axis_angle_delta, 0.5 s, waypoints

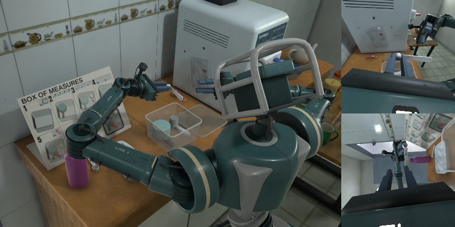R 430 -98 306, 31 95 6, 17 0 -99, 32. L 513 12 288, 9 -96 -27, -98 -4 -18, 15. Base. Camera -406 597 956, 67 -45 -59, -52 -85 6

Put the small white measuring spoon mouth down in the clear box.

right position: -0.1 -0.5 0.0; rotation: -0.04 0.05 1.00 0.1
left position: 1.2 -2.8 -5.9; rotation: 0.91 0.31 0.29 33.4; gripper: 0.8
base: 0.0 0.0 0.0
